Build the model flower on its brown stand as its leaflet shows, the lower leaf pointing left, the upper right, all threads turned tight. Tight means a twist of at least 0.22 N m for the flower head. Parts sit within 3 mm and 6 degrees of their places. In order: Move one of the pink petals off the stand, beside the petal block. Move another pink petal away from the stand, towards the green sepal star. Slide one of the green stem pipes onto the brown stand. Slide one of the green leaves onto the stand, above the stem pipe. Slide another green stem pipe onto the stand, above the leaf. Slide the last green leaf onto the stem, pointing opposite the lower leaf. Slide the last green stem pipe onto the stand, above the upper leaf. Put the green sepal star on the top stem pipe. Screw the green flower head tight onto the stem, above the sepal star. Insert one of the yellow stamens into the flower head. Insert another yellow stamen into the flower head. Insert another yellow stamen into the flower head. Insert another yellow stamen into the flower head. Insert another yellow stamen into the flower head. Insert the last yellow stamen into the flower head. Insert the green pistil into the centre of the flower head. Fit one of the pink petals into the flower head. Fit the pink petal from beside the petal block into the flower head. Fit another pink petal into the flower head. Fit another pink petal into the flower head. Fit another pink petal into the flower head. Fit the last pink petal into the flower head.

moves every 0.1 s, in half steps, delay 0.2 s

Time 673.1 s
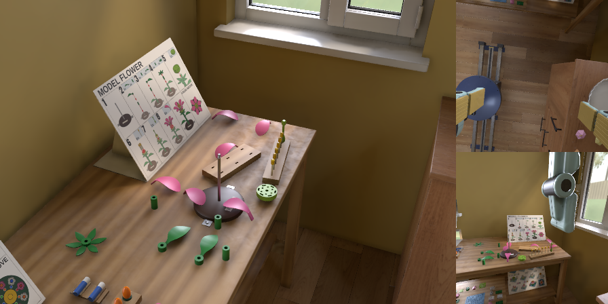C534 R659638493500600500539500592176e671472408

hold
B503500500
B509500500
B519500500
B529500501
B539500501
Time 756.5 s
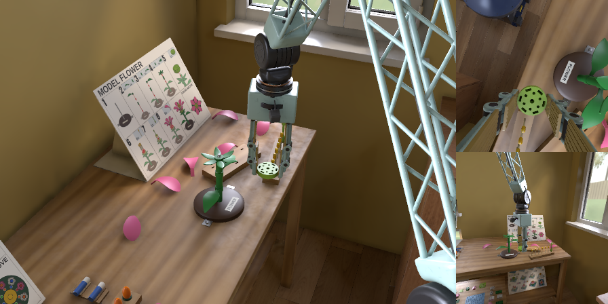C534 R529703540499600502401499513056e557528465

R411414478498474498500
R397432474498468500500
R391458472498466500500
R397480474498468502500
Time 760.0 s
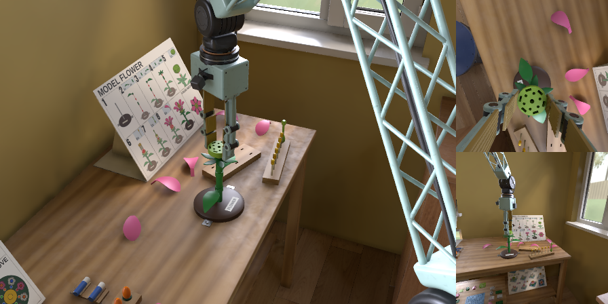C534 R497687531500600500440500580056e544526454

R500502498500584500500
R500502498500584500500
R500502498500584500500
R500502498500582500500
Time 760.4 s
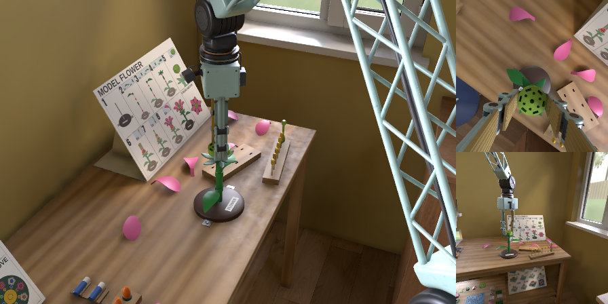C534 R497687531500600500503500600056e544526454

R500502498500582500500
R500502498500584500500
R500502498500584500500
R500502498500584500500
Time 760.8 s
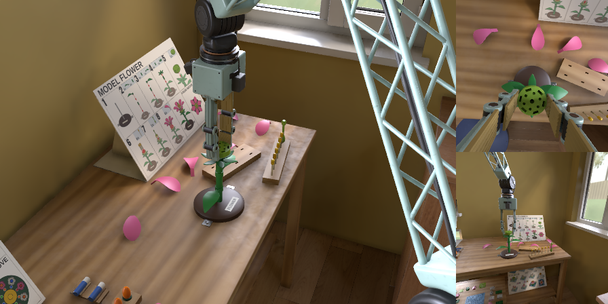C534 R497687531500600500559500581056e544526455

R500502498500582500500
R500502498500582500500
R500502498500584500500
R500502498500584500500
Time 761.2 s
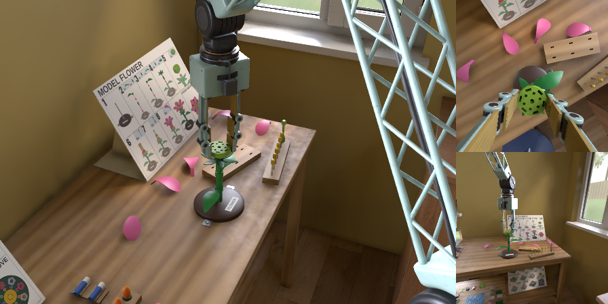C534 R497687531500600500594500533056e544526454

R500502498500584500500
R500502498500582500500
R500502498500582500500
R500502500500584500500
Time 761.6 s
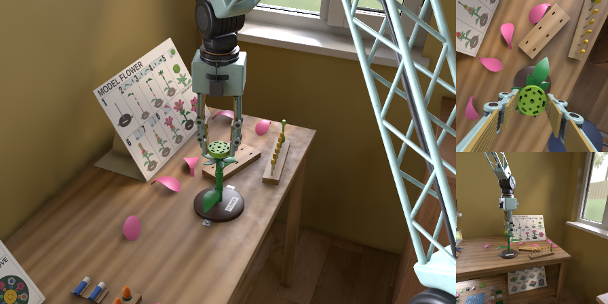C534 R497687531500600500596500473056e544526454

R500502500500584500500
R500502500500584500500
R500502500500582500500
R500502500500584500500
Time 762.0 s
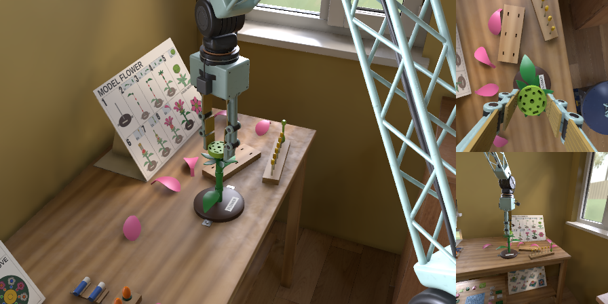C534 R497687531500600500564500423056e544526454

R500502500500584500500
R500502500500584500500
R500502500500582500500
R500502500500582500500
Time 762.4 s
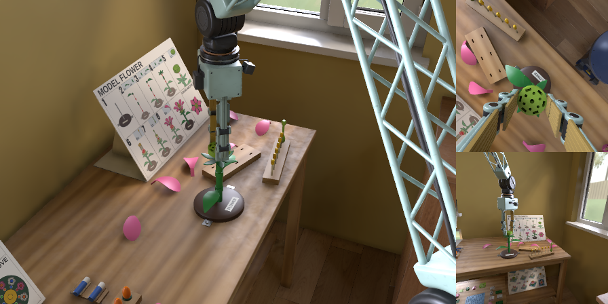C534 R497687531500600500509500400056e544526454

R500502500500584500500
R500502500500584500500
R500502500500574500512
R500502500500542500500
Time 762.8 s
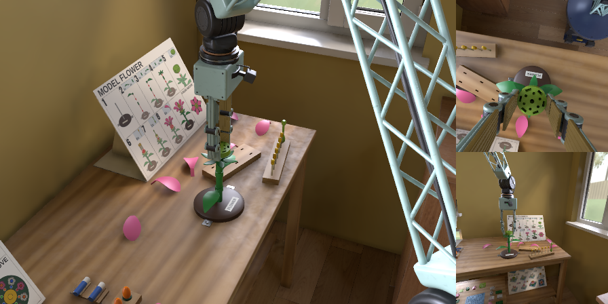C534 R497687531500600500451500413056e544526454

R500502500500514500500
hold
R500498500500488500497
R502498500500458500500
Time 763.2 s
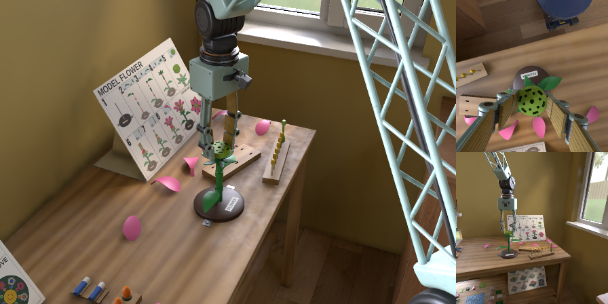C534 R497687531500600500429500429067e544526455

R500500500500430500500
R500500500500418500500
R500500500500416500500
R500500500500416500500
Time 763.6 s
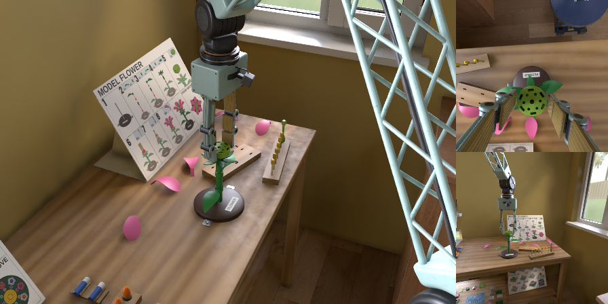C534 R497687531500600500457500410066e544526455

R500500500500416500500
R500500500500416500500
R500500500500416500503
R500500500500416500500
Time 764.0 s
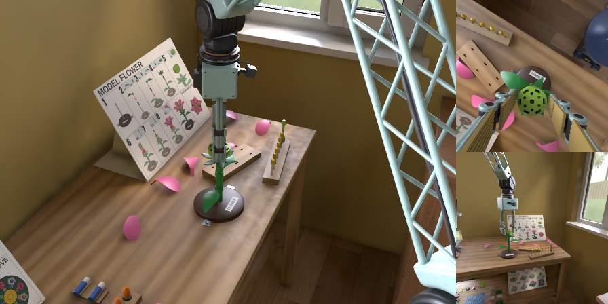C534 R497687531500600500516500401066e544526455

R500500500500416500500
R500500500500418500500
R500500500500418500500
R500500500500416500500
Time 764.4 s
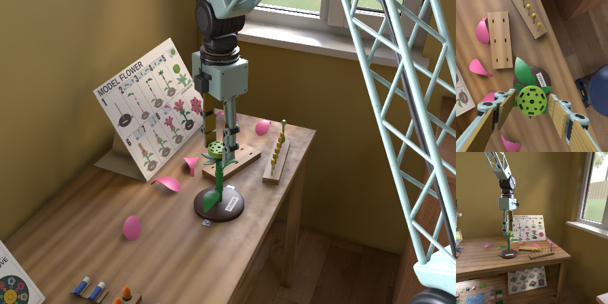C534 R497687531500600500570500428069e544526455

R500500500500416500500
R500500500500416500500
R500500500500416500500
R500500500500416500500
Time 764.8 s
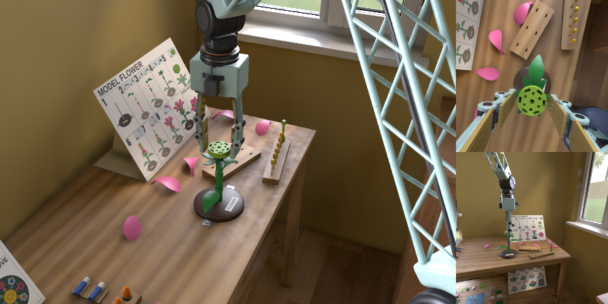C534 R497687531500600500598500481069e544526455

R500500500500418500500
R500500500500418500500
R500500500500416500500
R500500500500416500500
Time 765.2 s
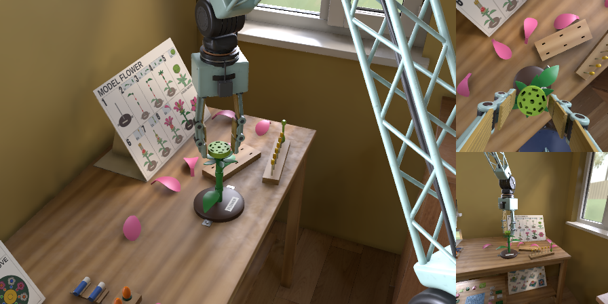C534 R497687531500600500592500540069e544526455

R500500500500416500500
R500500500500418500500
R500500500500416500500
R500500500500416500500
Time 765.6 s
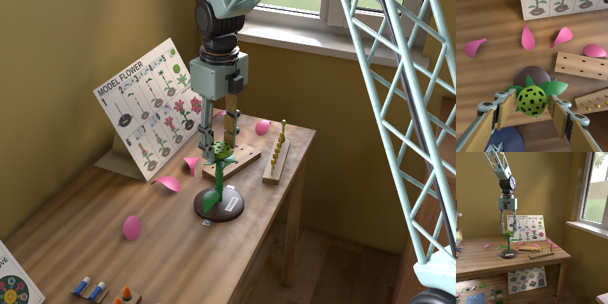C534 R497687531500600500552500585069e544526455

R500500500500416500500
R500500500500416500500
R500500500500416500500
R500500500500418500500
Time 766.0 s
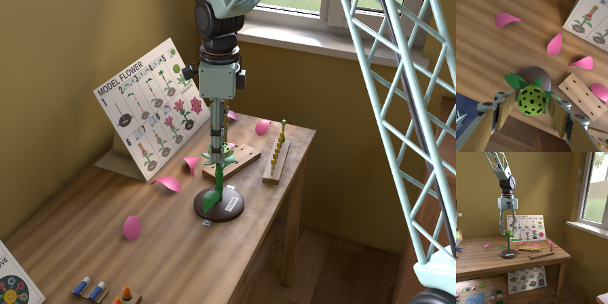C534 R497687531500600500494500600069e543526455

R500500500500418500500
R500500500500416500500
R500500500500416500500
R500500500500416500500
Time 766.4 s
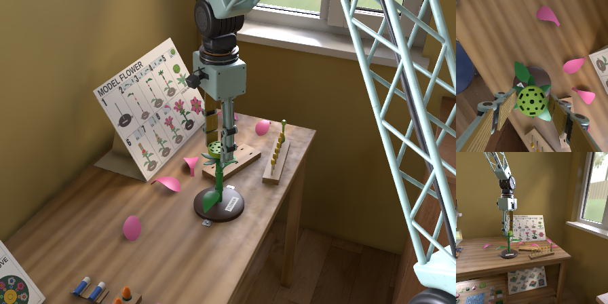C534 R497687531500600500439500579069e543526455

R500500500500432500500
R500500500500464500500
hold
hold
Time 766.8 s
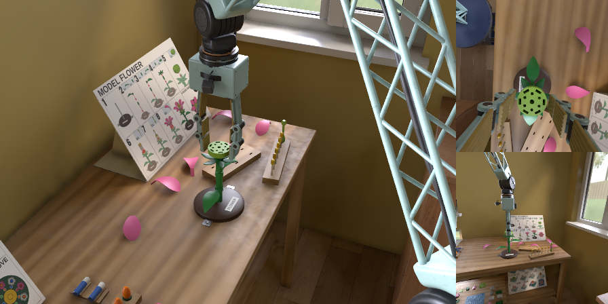C534 R497687531500600500407500537069e543526455

hold
R500498500500500502486
hold
hold
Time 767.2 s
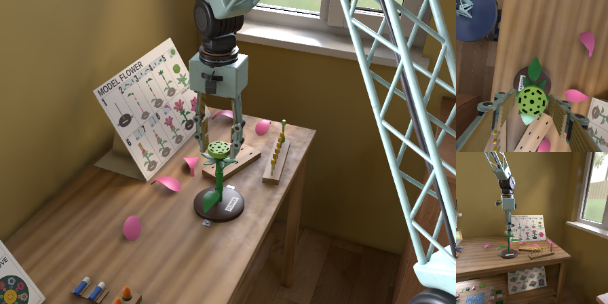C534 R497687531500600500407500536069e543526455

hold
hold
hold
R500502500500516500500
R500502500500548500500
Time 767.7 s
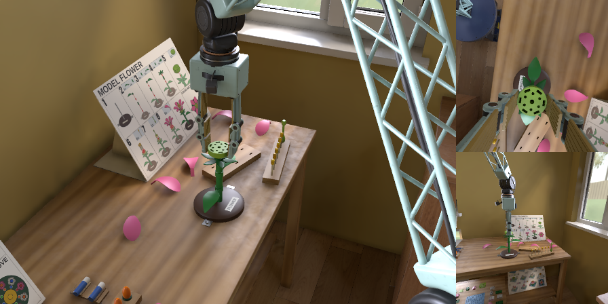C534 R497687531500600500407500536057e544526455

R500502500500574500500
R500502500500584500500
R500502500500584498500
R500502500500584498500
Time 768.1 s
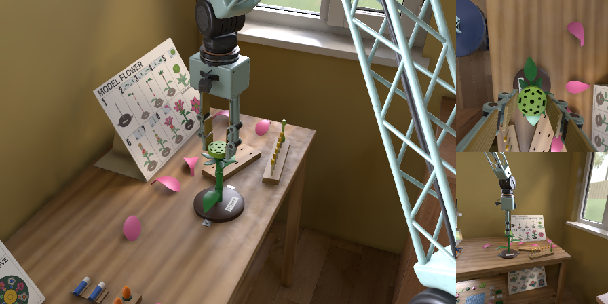C534 R497687531500600500426500567057e544526455

R500502500500584500500
R500502500500584502500
R500502500500584500500
R500502500500584500500
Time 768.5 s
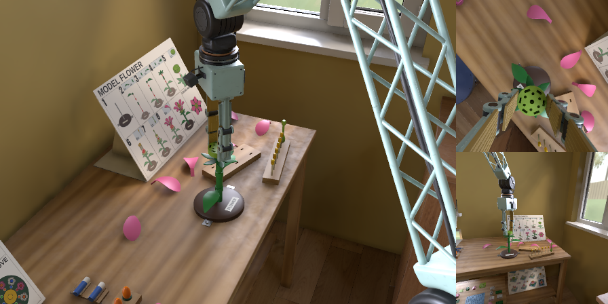C534 R497687531500600500477500597057e544526455

R500502500500584500500
R500502500500584500500
R500502500500584500500
R500502500500582500500
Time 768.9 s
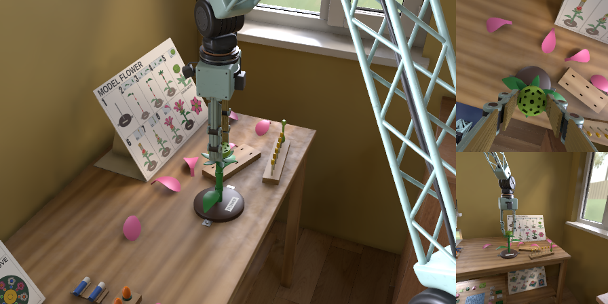C534 R497687531500600500537500593057e543526455

R500502500500582500500
R500502500500584500500
R500502500500584500500
R500502500500584500500
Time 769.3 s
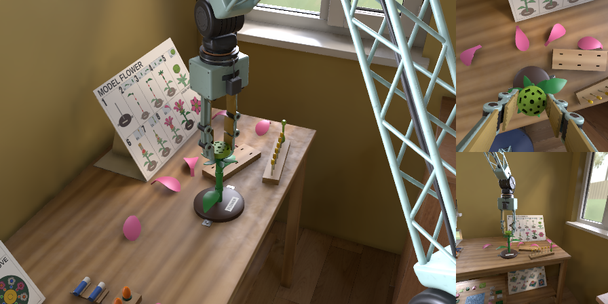C534 R497687531500600500583500555057e543526455

R500502500500584500500
R500502500500584500500
R500502500500582500500
R500502500500584500500
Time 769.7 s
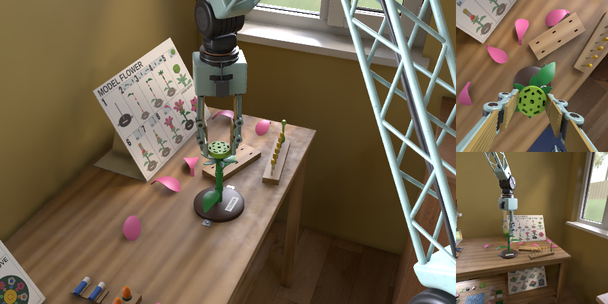C534 R497687531500600500600500498057e544526455

R500502500500584500500
R500502500500584500500
R500502500500584500500
R500502500500584500500
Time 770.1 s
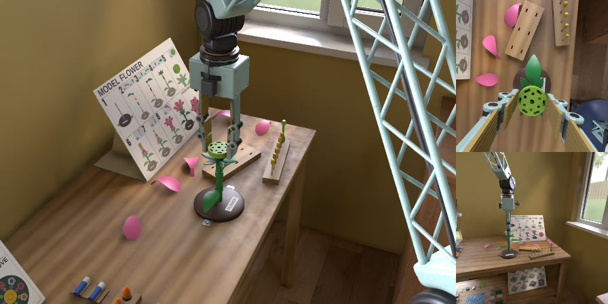C534 R497687531500600500581500441057e543526455

R500502500500582500500
R500502500500582500500
R500502500500584500500
R500502500500584500500
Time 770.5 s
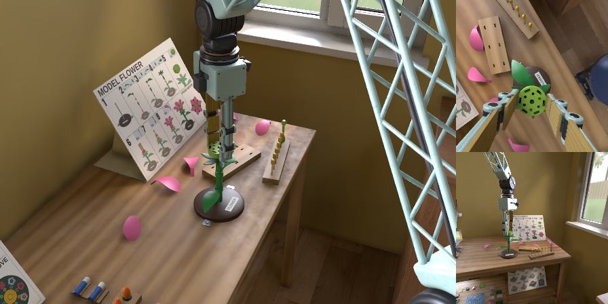C534 R497687531500600500533500406057e543526455

R500502500500584500500
R500502500500584500500
R500502500500584500500
R500502500500584500511
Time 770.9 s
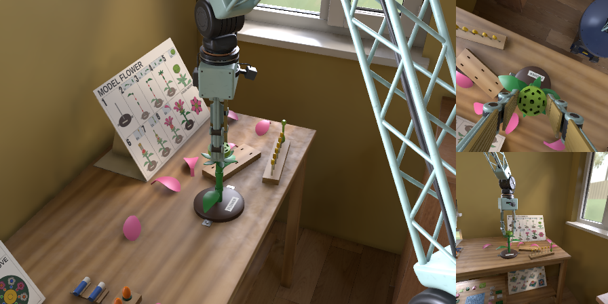C534 R497687531500600500481500402057e543526455

R500502500500562500500
R500502500500530500500
hold
hold
